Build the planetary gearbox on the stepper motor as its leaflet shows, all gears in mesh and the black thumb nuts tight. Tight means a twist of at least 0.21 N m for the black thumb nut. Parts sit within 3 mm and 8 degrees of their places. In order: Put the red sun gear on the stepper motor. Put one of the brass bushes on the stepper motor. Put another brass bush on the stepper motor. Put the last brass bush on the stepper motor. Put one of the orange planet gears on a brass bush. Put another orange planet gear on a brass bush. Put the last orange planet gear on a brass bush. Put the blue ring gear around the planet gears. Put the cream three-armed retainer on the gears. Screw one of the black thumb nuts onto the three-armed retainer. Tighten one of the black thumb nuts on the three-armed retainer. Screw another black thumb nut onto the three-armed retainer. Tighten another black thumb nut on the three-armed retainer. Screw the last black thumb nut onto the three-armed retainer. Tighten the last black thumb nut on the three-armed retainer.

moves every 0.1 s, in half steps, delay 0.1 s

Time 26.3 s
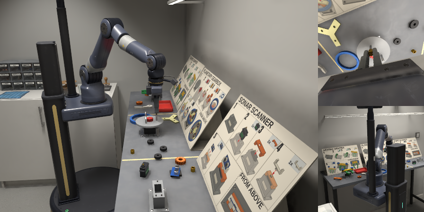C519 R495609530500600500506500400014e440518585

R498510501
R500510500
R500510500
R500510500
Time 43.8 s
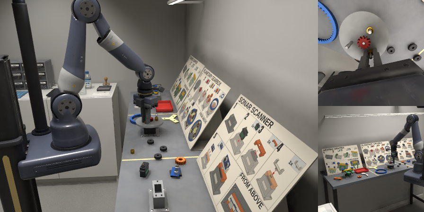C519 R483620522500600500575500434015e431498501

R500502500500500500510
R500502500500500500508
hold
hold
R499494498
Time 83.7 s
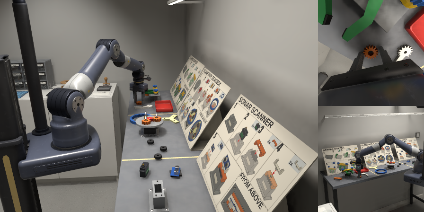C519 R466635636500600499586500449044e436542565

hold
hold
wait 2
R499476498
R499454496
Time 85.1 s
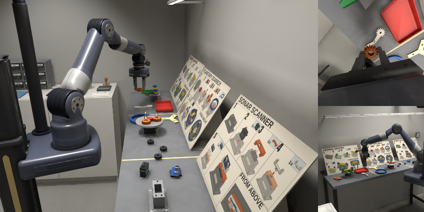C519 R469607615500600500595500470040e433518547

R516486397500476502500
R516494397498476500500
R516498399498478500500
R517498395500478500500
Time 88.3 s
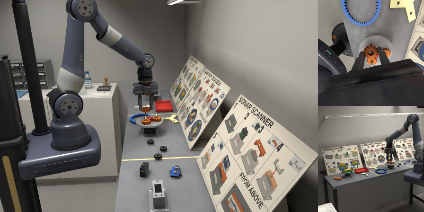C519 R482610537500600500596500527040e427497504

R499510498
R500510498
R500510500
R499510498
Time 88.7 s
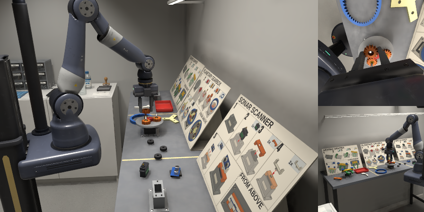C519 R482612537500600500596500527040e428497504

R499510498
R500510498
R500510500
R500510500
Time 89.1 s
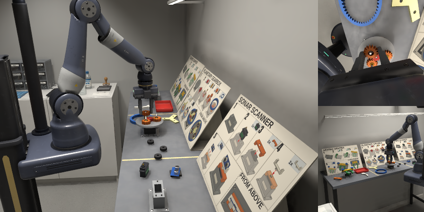C519 R482615537500600500596500527040e429498505

R500510500
R499510498
R499512498
R500516500
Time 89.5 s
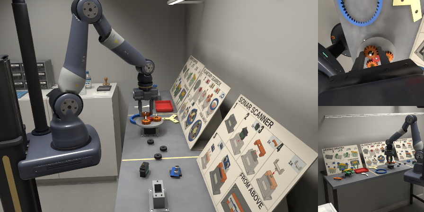C519 R482616537500600500596500527040e431498506

R500498498
R500486500
hold
hold
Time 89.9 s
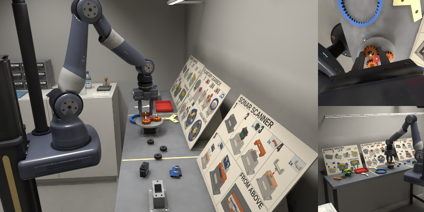C519 R482616537500600500596500527040e431498506

hold
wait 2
R500496498
R500492498
hold
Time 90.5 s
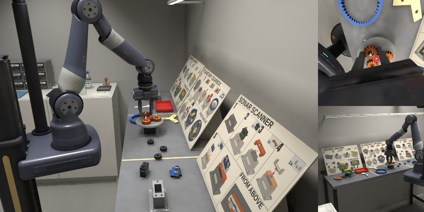C519 R482616537500600500596500527040e430498506

R500500500500498500500
R500506500
R500508498
R500510498
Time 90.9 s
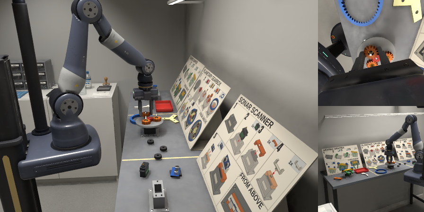C519 R482616537500600500596500528040e431498506

R500512498
R500512500
R500512500
R500510498
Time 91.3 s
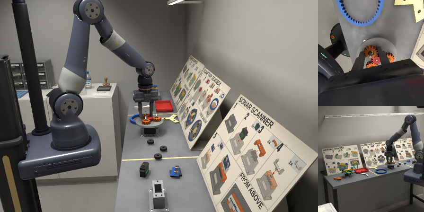C519 R482619537500600500596500528040e433499507

R500506498
hold
hold
R500500498
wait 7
R500500498500500500510
R500500498500500500508
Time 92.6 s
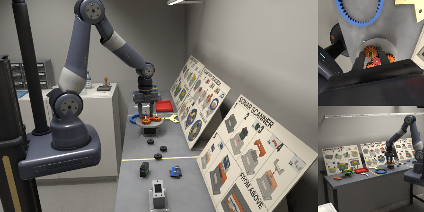C519 R482620537500600500596500528040e433499507

hold
hold
R498498500
R498482500
R498462500
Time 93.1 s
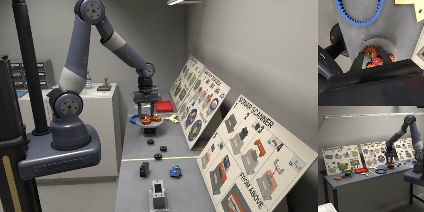C519 R482620537500600500596500528048e433499507

R500446502
R501440504500504500482
R504450516500514500500
R505470530498526500500
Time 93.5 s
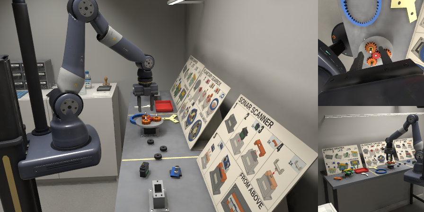C519 R482609538500600500596500527043e426497504

R508490543498534500500
R509500552500538500500
R509510552500538500500
R508516550500536500500
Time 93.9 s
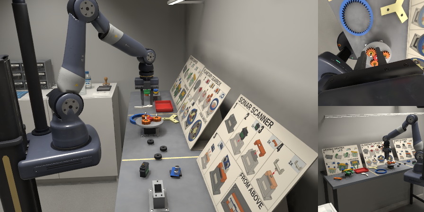C519 R484606547500600500600500504030e428498507

R507528545502536500500
R507538539502536499500
R505546530500538498500
R503550521500536500500
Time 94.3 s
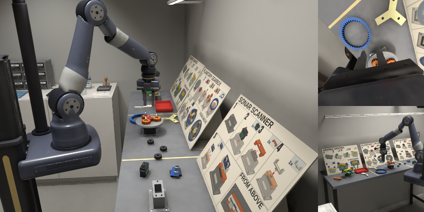C519 R485612557500600500597500476030e434501514

R501552513500536500500
R500550508500536500500
R500548502500528500500
R500542500502518500500
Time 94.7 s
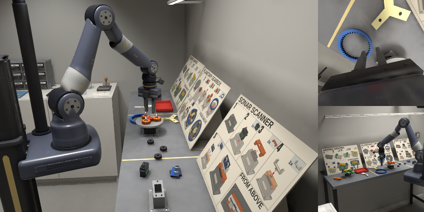C519 R486623561500600499587500450030e440506521

R500530498502510499500
R500516498500504498500
hold
hold
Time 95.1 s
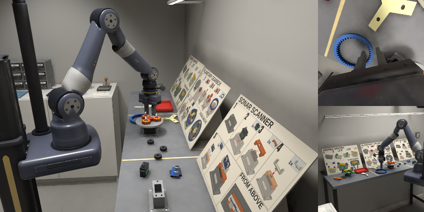C519 R486630561500600500582500443030e443508524

R499500498
hold
hold
hold
R498510500
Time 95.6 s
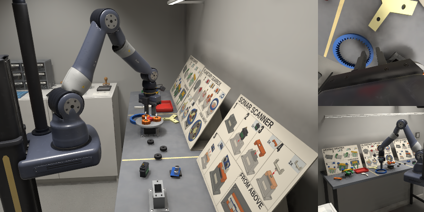C519 R486630561500600500582500443030e443509524

R498522500500500500491
R499522498
R499516498
hold
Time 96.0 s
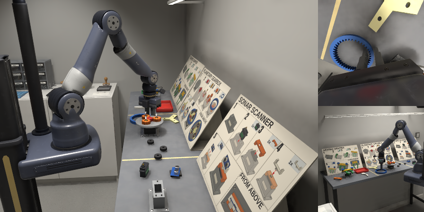C519 R486634561500600500582500443021e445510525

hold
R500500498500502500479
hold
hold
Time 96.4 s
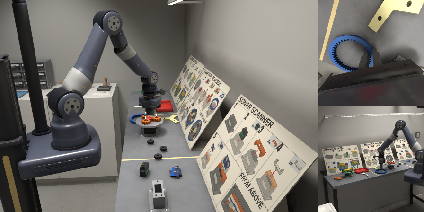C519 R486635561500600500582500442014e446511526

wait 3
R499478498
R499454498
R500428492502504500500
R502410484500508500500
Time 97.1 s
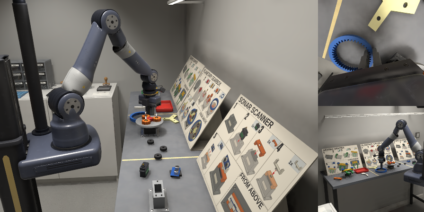C519 R486631561500600500581500442013e443509524

R506404469500512500500
R510412453500514500500
R515430432500514502500
R517452416500512502500
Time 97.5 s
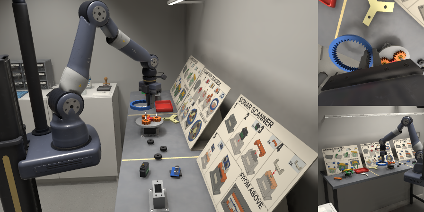C519 R487611554501600500576500436013e434501513

R520472404500514500500
R521490400500514500500
R521500400500514500500
R519508408498514500500
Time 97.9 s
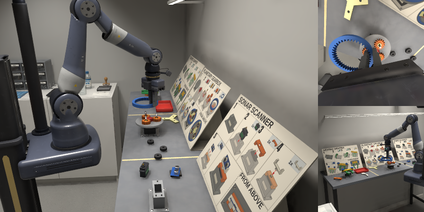C519 R491604535500600501570501428013e430498503

R514518429498512500500
R509530455498510500500
R505534479500506500500
R502534492500504500500
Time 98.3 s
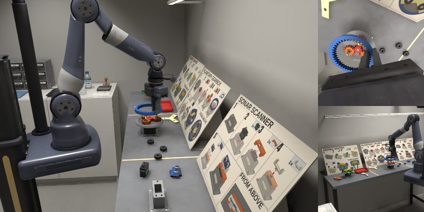C519 R495608520500600500563500422013e431498499

R498524500
R498514500
hold
hold
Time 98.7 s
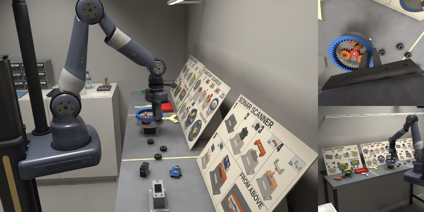C519 R495614519500600500561500421013e435499500

hold
R500500500
R500502502
R500504502
R498506500
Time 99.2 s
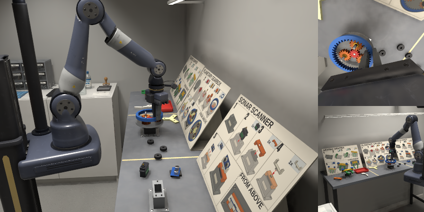C519 R495614519500600500561500421013e435499500

R499508498
R499510498
R498512500
R498510500
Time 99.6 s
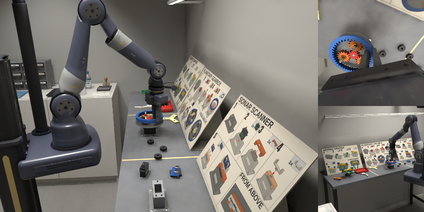C519 R495616519500600500561500421013e436499500

R500510500
R500510498
R499510498
R498510500
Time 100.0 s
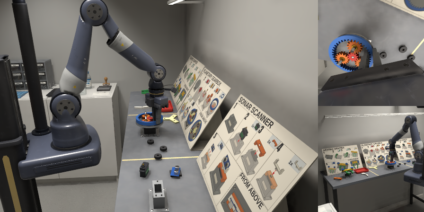C519 R495619519500600500561500421013e438500501

hold
hold
R500500500
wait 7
R498500500500500500510
R498500500500500500508
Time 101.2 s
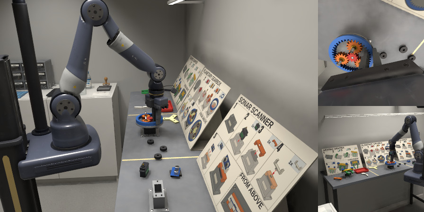C519 R495619519500600500561500421013e439500501

hold
R500498498
hold
R500486500
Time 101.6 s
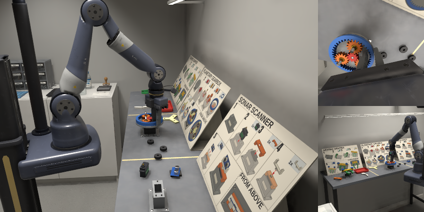C519 R495619519500600500561500421021e439500501

R500468500
R500452500
R500446502500500500519
R505450520500504500500
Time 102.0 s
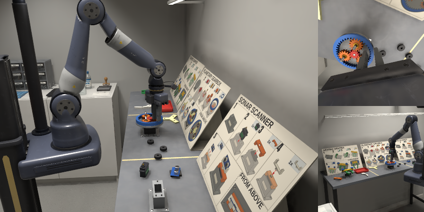C519 R495614519500600500561500421021e435499500

R511464546500512500500
R517482570500520500500
R522494590500528500500
R525502597500530500500
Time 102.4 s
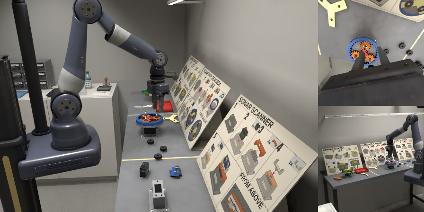C519 R497606528500600500554500416040e433498502

R523506597500530500500
R524516599500530500500
R523524595502530500500
R522540590502530499500
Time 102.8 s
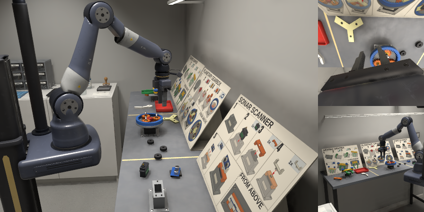C519 R502607550500600499534499406040e441504513

R519556579500530498500
R514570559500530498500
R509580537502528499500
R505572520502520500500
